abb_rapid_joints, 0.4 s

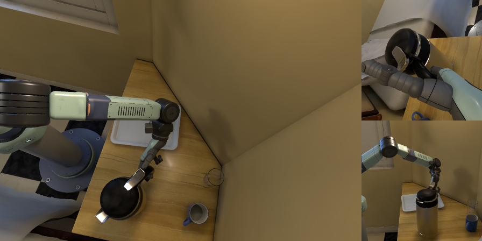R joints -39 59 31 68 103 -92 58, 538 399 252, 94 -13 -30, -29 -78 -56, 54, tips 121 13 52, 23 81 105, 4 84 111, -14 115 116, -24 38 56. Camera 613 348 983, -27 30 -92, 55 83 11
MoveAbsJ [-39.4,59.4,30.8,67.8,102.8,-92.0,58.2], vmax, fine, tool0;
g_MoveTo 54.1;
Set_thumb [121.0,13.3,51.7];
Set_index [22.9,80.8,105.2];
Set_middle [4.4,84.1,111.1];
Set_ring [-14.4,115.1,116.1];
Set_little [-23.8,37.7,56.0];

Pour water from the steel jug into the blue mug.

MoveAbsJ [-39.5,59.3,31.0,67.7,102.9,-91.9,58.2], vmax, fine, tool0;
g_MoveTo 51.3;
Set_thumb [119.0,18.3,56.7];
Set_index [23.5,81.1,104.9];
Set_middle [4.4,84.2,111.0];
Set_ring [-14.4,122.8,114.2];
Set_little [-24.2,36.9,54.8];
